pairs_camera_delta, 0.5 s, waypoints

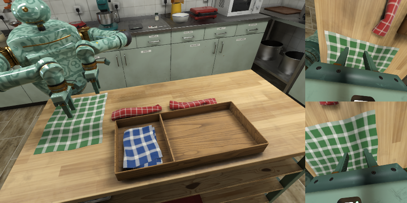R -372 46 735, 9 80 59, 18 57 -80, 46. L -296 -68 865, 8 81 58, 17 56 -81, 44. Base. Camera 606, -6 -77 -63

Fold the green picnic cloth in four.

R: position x=-8 y=+20 z=-14 rotation rx=+1.9 ry=+14.0 rz=+11.0 grip=+3 | L: position x=-22 y=-12 z=+28 rotation rx=+1.8 ry=+13.9 rz=+11.1 grip=+3 | base forward=+0 left=+0 turn_left=+0.0
